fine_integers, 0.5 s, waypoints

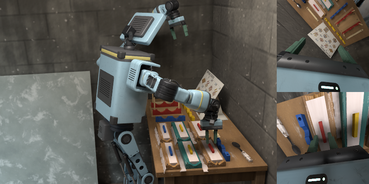R 215 -609 81, -7 -12 -99, -91 42 1, 32. L 383 -82 589, 14 -25 -96, -13 96 -26, 110. Base. Camera -777 -1731 877, 42 85 -32, 89 -46 -5
21522,-60946,8104,16236,-25438,1023,3173,38276,-8155,58907,-2219,29809,-3910,11000,0,0,0

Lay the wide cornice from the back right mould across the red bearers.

21309,-61369,4899,16234,-25433,1024,3173,38381,-8142,58838,-2219,29812,-3906,11000,-58,-24,-6
